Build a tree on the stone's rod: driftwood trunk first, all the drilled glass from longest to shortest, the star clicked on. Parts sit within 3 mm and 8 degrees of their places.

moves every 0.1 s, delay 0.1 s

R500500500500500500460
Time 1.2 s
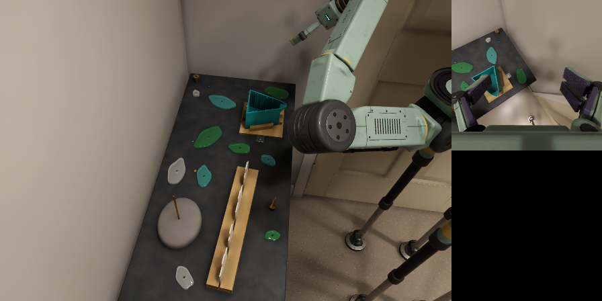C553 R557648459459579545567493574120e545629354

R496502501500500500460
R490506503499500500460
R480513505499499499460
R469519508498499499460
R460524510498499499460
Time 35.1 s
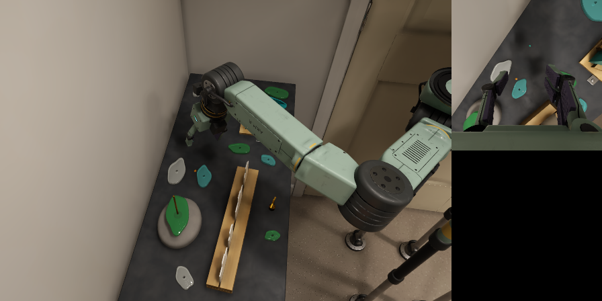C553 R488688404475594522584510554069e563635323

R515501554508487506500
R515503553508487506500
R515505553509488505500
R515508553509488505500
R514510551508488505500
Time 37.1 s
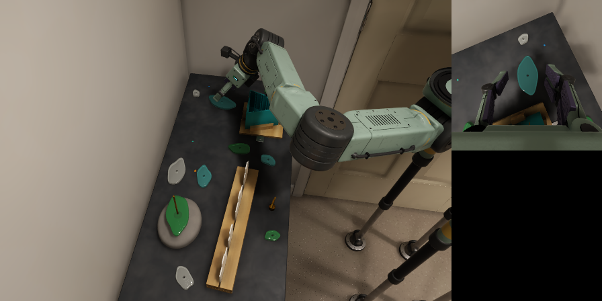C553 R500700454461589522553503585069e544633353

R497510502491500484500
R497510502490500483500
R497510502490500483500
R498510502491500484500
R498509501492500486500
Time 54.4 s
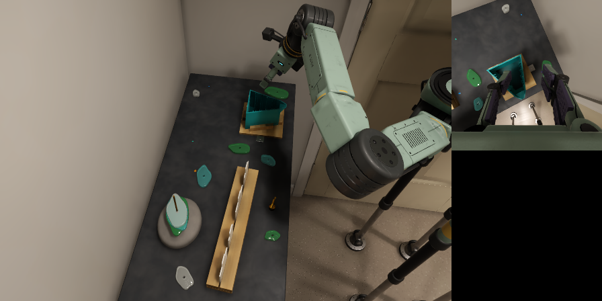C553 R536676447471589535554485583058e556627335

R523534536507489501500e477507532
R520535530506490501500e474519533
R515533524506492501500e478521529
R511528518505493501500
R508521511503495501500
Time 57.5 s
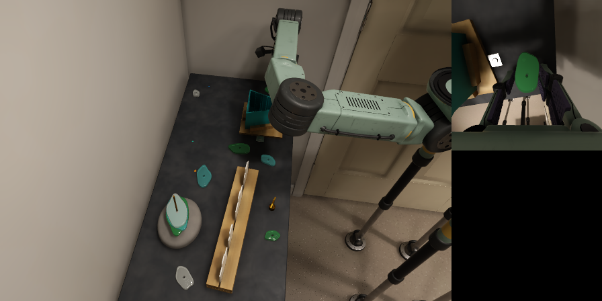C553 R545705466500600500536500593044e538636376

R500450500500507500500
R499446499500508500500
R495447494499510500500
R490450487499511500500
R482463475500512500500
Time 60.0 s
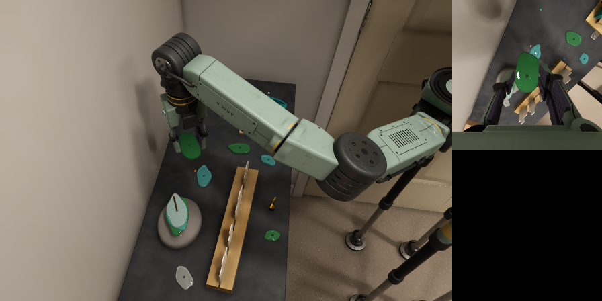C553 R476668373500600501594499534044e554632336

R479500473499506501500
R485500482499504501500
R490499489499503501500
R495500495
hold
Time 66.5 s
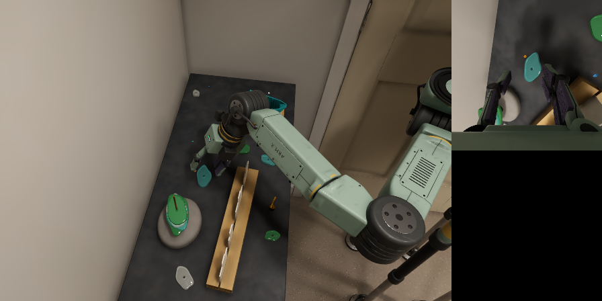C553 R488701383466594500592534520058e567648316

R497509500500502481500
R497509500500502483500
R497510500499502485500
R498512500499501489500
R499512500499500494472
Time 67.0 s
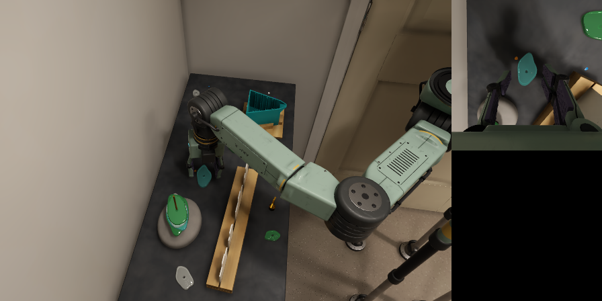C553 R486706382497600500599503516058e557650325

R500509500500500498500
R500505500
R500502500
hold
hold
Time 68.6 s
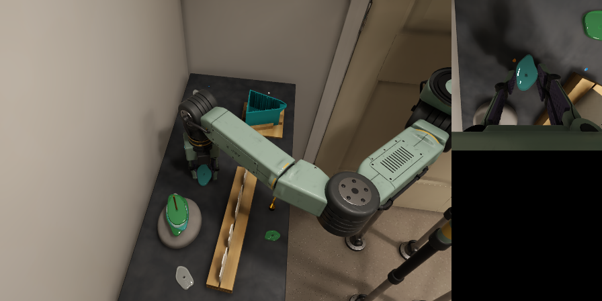C553 R486706382500600500598500517039e557648326

R496457479500486500500
R496456474500483500500
R496457471500481500500
R495460469500481500500
R495466465500482500500
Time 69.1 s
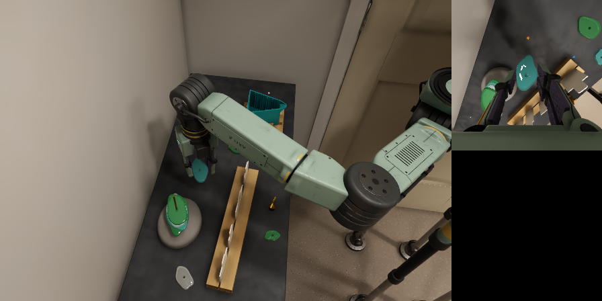C553 R484683369500600500590500545039e562636324

R494471462499482500500
R494477460499482500500
R494482458500483500500
R495489463500486500500
R495493469499489500500
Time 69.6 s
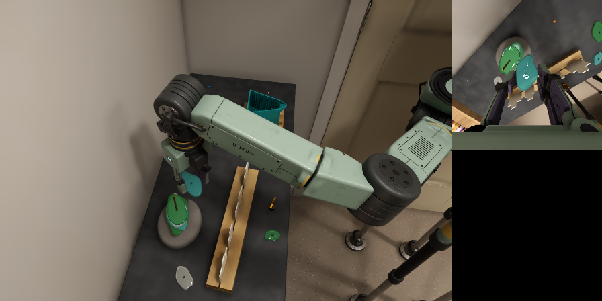C553 R482671351500600501573500569039e565631323

R496496478499492500500
R498498486500495500500
R499499494500497500500
hold
hold
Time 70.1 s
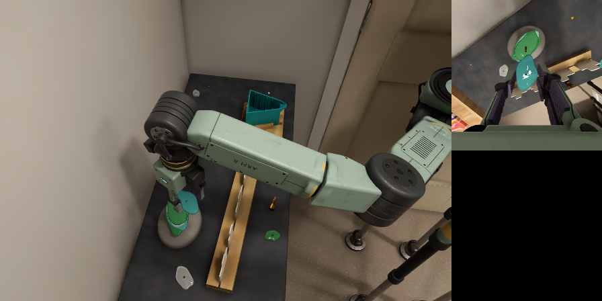C553 R480669340500600501562500578039e566630322

R500500500
R499500500
R494501505
R488502510
R483504514
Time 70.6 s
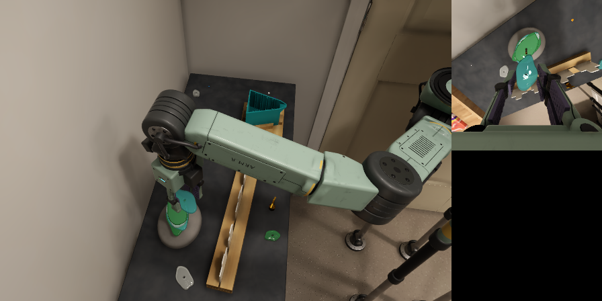C553 R478669342500600501562499578039e563631325

R482505515
R487507511
R494509504499500501500
R499510500
R501508500
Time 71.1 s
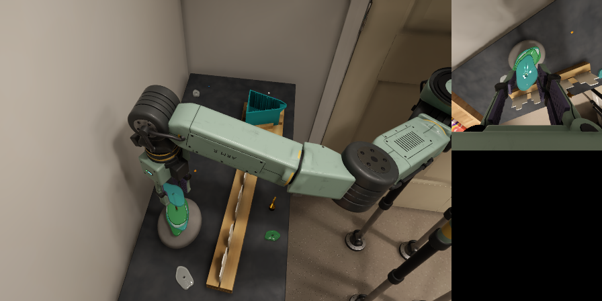C553 R472673346500600500562501578039e559632329

R500505500
hold
hold
hold
R500508501
R500516500
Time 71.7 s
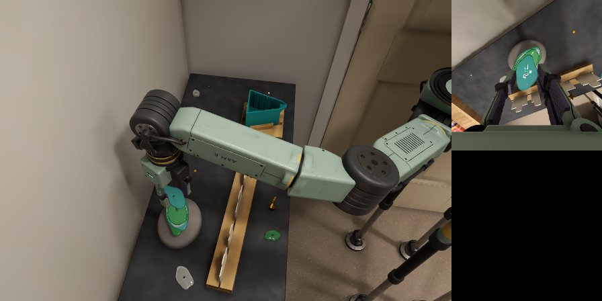C553 R472674346500600500562500578039e559633328

R500525500
R500527500
R501524500
R501515500500500500517
R500507500
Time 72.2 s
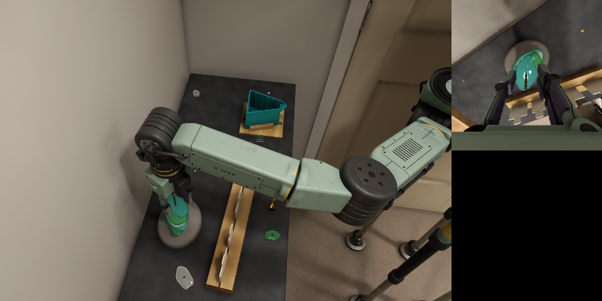C553 R472686347500600500562500578039e559638326

R500502500
hold
R500500500
hold
hold
hold
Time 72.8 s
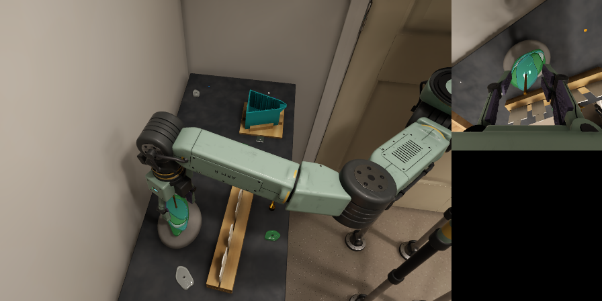C553 R472688347500600500563500578057e559639325

R500493500
R500483500
R500468500
R501458503501500500500
R506457514502497502500
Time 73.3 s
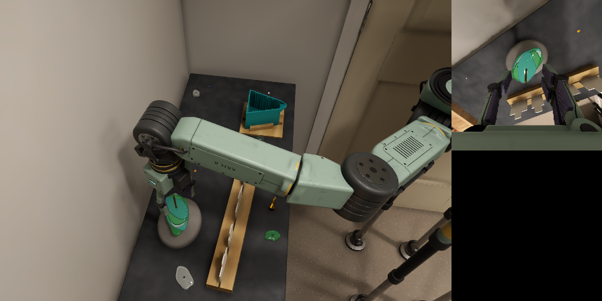C553 R472676347500600500563500578057e559634328

R513462527503494505500
R519478539504491507500e516492486
R522492547505489508500e516499483
R523500551506488508500
R524502552506488508500
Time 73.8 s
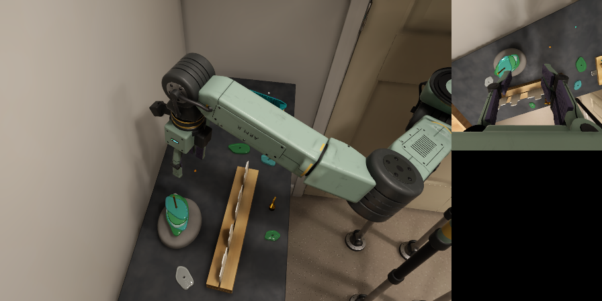C553 R482665368486599506549502587057e567629322

R526505550506487509500
R527510548507487509500
R528517544507487509500
R530523542507487509500
R531529537507487510500
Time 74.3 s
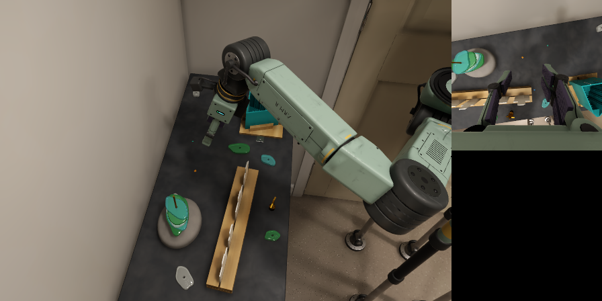C553 R495671390469595510529499596057e572628318

R531534530507487510500
R531539524507488509500e506511491
R528539518506489508500e502513493
R523534513505491506500
R519528510504493505500
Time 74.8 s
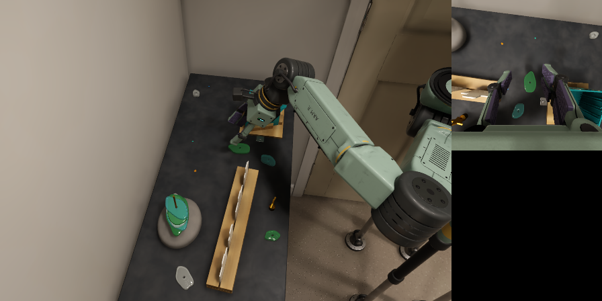C553 R510689404451587511508492599057e575631314

R514520507503495503500
R509512505502497502500
R504505502
R501502500
hold
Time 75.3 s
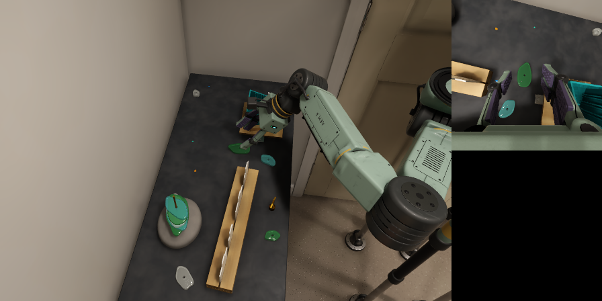C553 R515697406446584511501488599057e574635314

hold
R499502500499500497497
R498504500499499494500
R497507500498499489500
R497509500497499485500
R496510501497499483500
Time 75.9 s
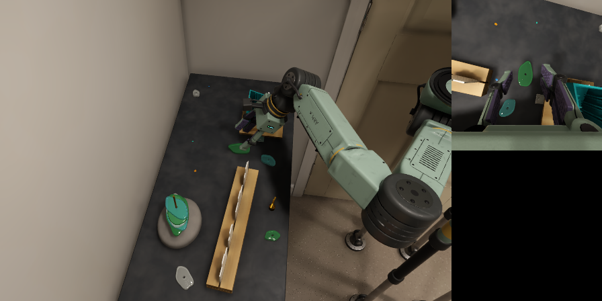C553 R514699406457590508499490600054e570635317

R496510502497499482500
R496510501497499482500
R497510501496499482500
R497509501497499484500
R497509501497499487500
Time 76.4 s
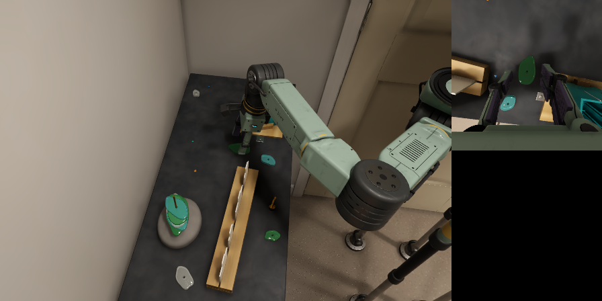C553 R513704407488599502495497600054e560637326

R498511500498500491500
R499512500499500495473
R500509500
R500505500
hold
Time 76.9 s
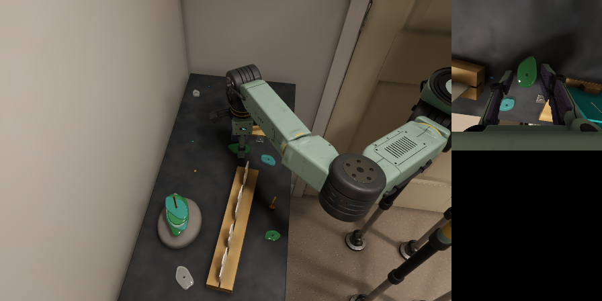C553 R512709407500600500495500600045e556640329

hold
hold
R499493500500500500496
R498485498500501500500
R492475492500505500500
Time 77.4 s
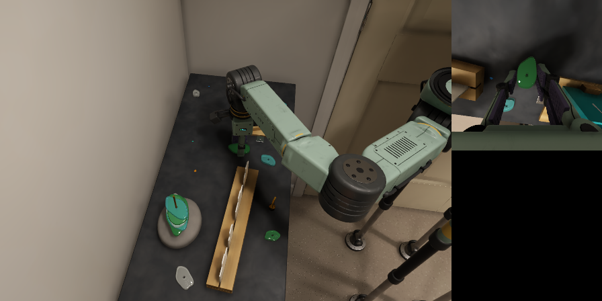C553 R512708407500600500495500600037e557638329

R485470484500510500500
R479467477500515500500
R475468474500518500500
R473470473499519500500
R472471471499519500500
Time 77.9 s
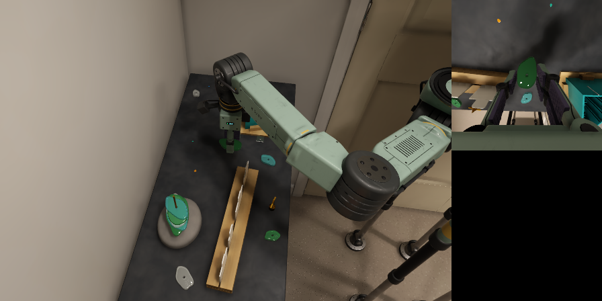C553 R504694398500600501515499599037e560635327

R472473471499519500500
R472475470500519500500
R471478470500519501500
R470481469499518501500
R469483468499518501500
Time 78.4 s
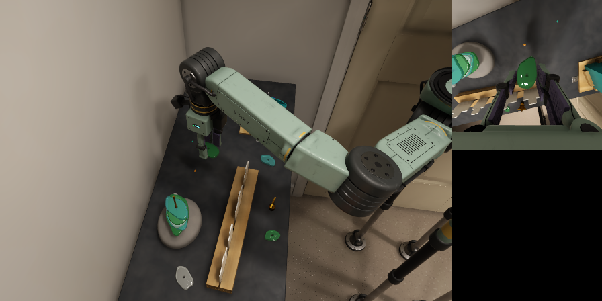C553 R487679381500600501551499586037e559632329

R468484467499519500500
R469486468500519500500
R469488469500518501500
R474491473499515501500
R478492477499513501500
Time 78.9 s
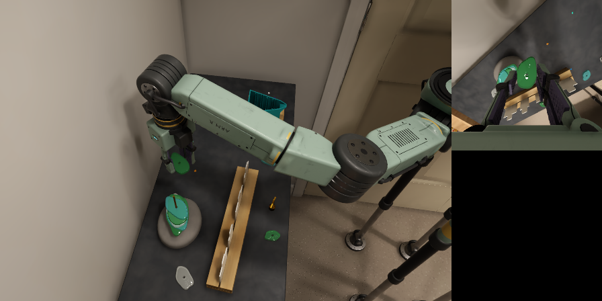C553 R471671364501600501576499565037e553632337

R484494484499509501500
R490496490499506501500
R495498495
hold
hold
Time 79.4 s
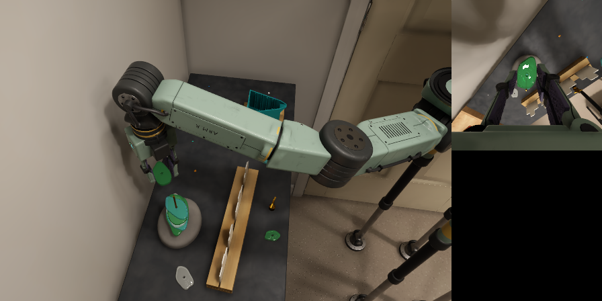C553 R465668357500600500584500555037e550631341

R503501495
R506502489
R511503482
R515503478
R514504479
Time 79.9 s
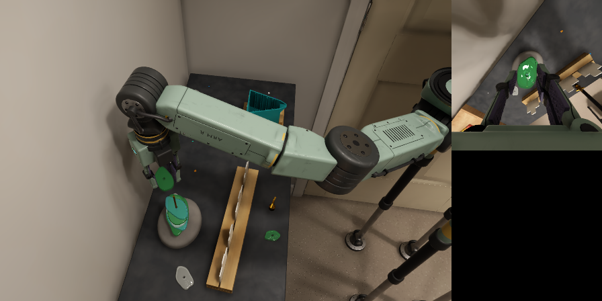C553 R468669352499600500584501555037e555632334

R510505484
R505508492
R502509497
R500509499
R500507500
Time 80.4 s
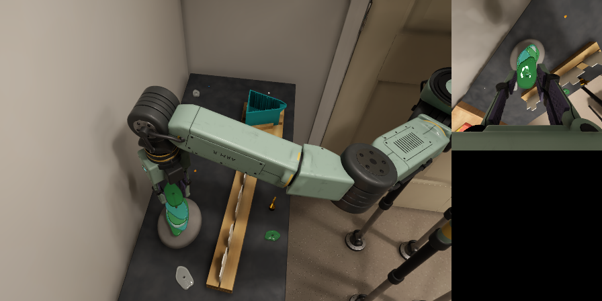C553 R472673346500600500584500555037e558633329

hold
hold
hold
R500506500
R500513500
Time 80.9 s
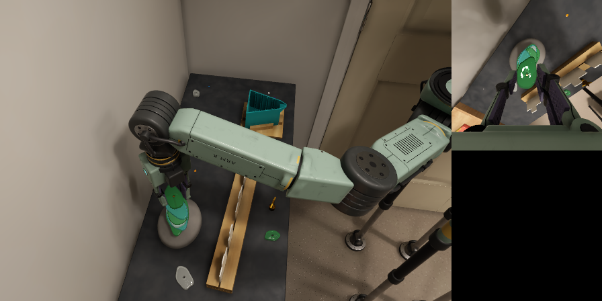C553 R472675346500600500584500555037e558634328

R500521500
R500523500
R500519500
R500513500500500500517
R500507500
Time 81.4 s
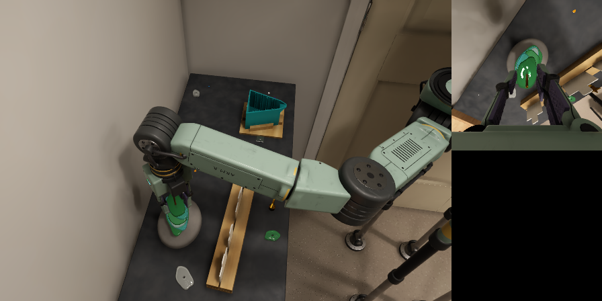C553 R472685346500600500584500555037e559639326

hold
R500500500
hold
hold
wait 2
R500492500
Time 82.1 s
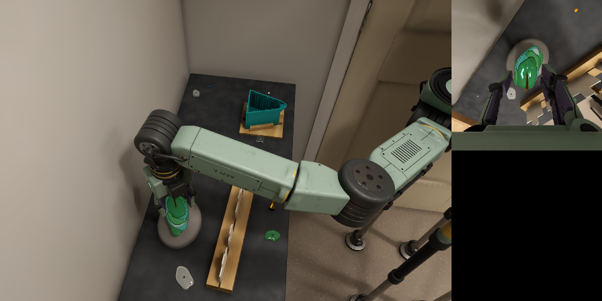C553 R472686346500600500584500555054e559639326

R500484498500500501497
R503478489498500504500
R506481477496501508500
R508499465494501512500
R510522459493501515500
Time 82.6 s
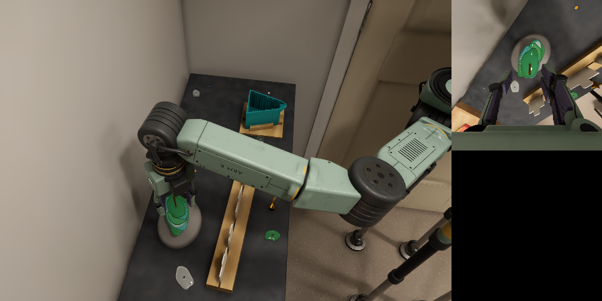C553 R473678340491600496584510554053e567635319

R511534457492501516500
R511533458492502516500
R510527465494502513500e537520474
R508523471495501510500
R505516480496500508500
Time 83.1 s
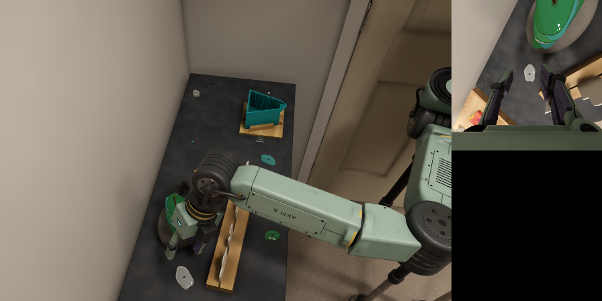C553 R479693319466592483579538549051e588645303

R503510487498500505500
R502505494499500502500
R501502498
hold
R500500499500500500500
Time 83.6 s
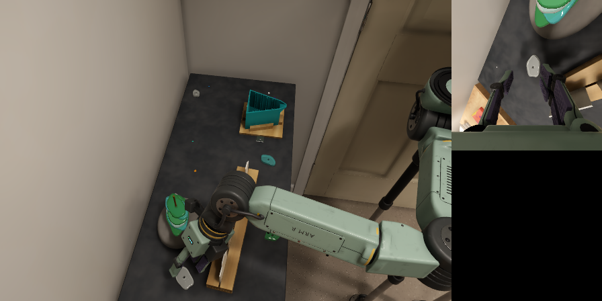C553 R480697314460590480576544547051e592647301

hold
R499503499501500497500
R498505499503500494500
R497509499505500489500
R495511499507500485500
R495513498508500484500
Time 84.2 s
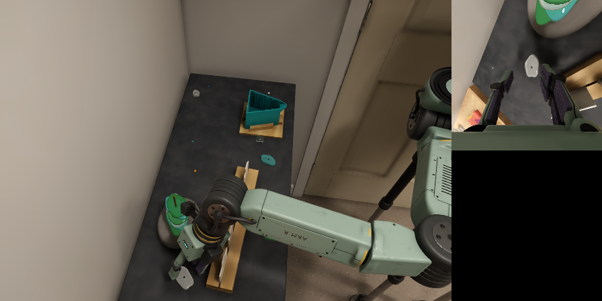C553 R479700313471594485581533549051e584647305

R495513498508500484500
R496512498507500485500
R496511499506500487500
R497512499504500491500
R499512500502500495473
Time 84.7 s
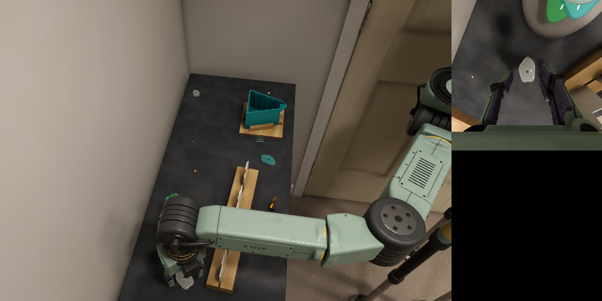C553 R477706312497600499585503552051e568650315

R500509500
R500505500
hold
hold
hold
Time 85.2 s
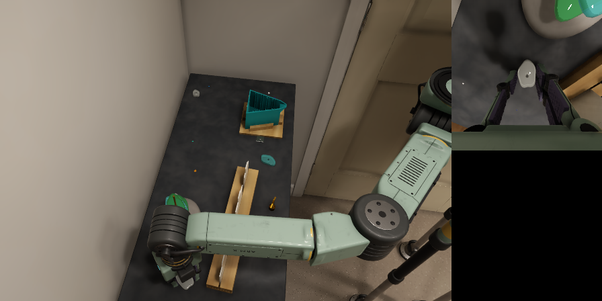C553 R477710313500600500586500552034e567652316

R500494500500500500495
R500486501
R500474505
R499465510
R499458517
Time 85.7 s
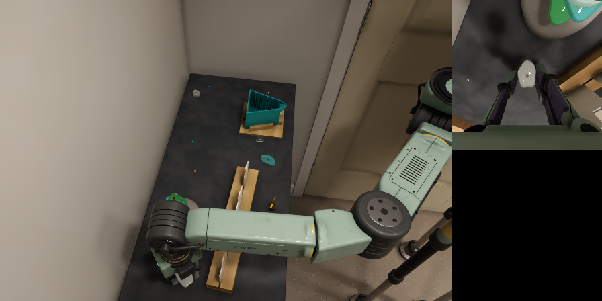C553 R477702314500600500586500552033e567647316

R499456522
R499456526
R499458529
R499464530
R499470531
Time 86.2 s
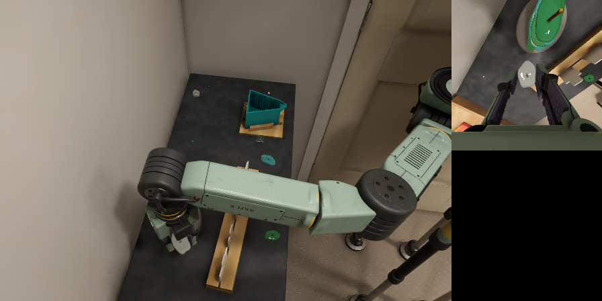C553 R476679327499600500586500552033e564635322

R499476528
R499482524
R499488516
R500492511
R500497505
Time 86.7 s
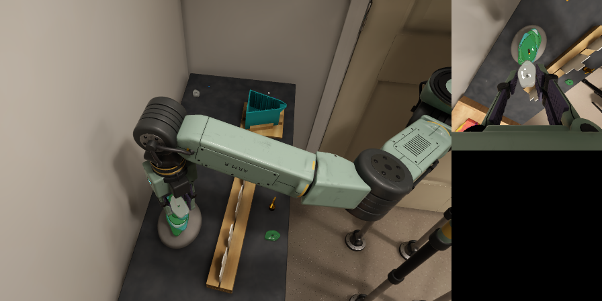C553 R476669339500600500586500552033e562631326

hold
R500500500
hold
R500500500
R497501505
R493503511
R491504515
